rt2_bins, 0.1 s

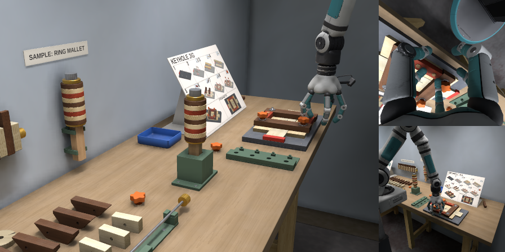R 338 -226 910, 0 0 -100, 27 96 0, 77, tips 0 -45 147, 43 -14 147, 26 36 147, -38 33 146, -43 -14 147. Base. Camera 181 1109 1309, 42 -85 -32, -90 -44 -1

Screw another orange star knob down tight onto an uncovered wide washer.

0 128 136 128 128 128 128 141 128 128 128 128 128 128 128 128 128 131 129 127 128 128 128 128 128 128
